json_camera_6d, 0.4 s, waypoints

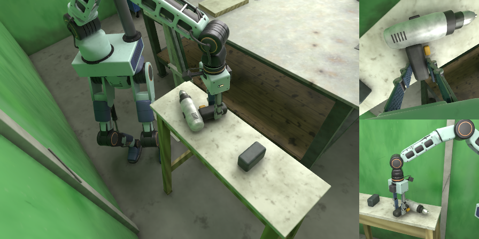R 124 -39 803, 13 61 78, -31 -73 61, 41. Camera 1541, -14 -61 -78
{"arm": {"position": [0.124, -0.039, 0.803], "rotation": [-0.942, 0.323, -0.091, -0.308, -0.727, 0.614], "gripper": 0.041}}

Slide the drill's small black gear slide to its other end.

{"arm": {"position": [0.130, -0.054, 0.813], "rotation": [-0.797, 0.535, -0.281, -0.590, -0.588, 0.554], "gripper": 0.030}}
